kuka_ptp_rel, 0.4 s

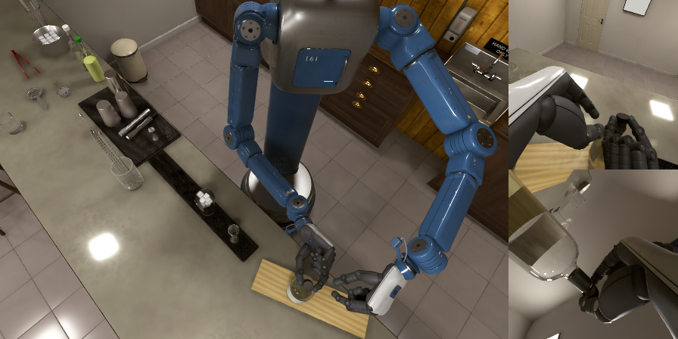R joints 17 8 -34 91 -76 -20 -12, 875 -48 249, 89 -39 25, 41 91 -4, 15, tips 25 41 177, 21 90 178, 9 64 89, -14 61 79, -31 60 72. L joints 67 34 -73 74 101 -37 24, 895 36 285, -18 -71 -68, -97 24 0, 2, tips 21 -49 176, 23 -84 178, 9 -62 106, -14 -57 94, -30 -55 85. Torso joints 783. Camera 1013 -256 1267, -48 2 -88, 0 100 3

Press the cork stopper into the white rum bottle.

R: PTP_REL {A1 1.84, A2 2.33, A3 -3.99, A4 -3.78, A5 -19.27, A6 -3.57, A7 18.26}
R: GRIP(0.1)
L: PTP_REL {A1 -0.03, A2 -0.04, A3 0.00, A4 -0.07, A5 0.01, A6 0.01, A7 -0.06}
L: GRIP(3.0)
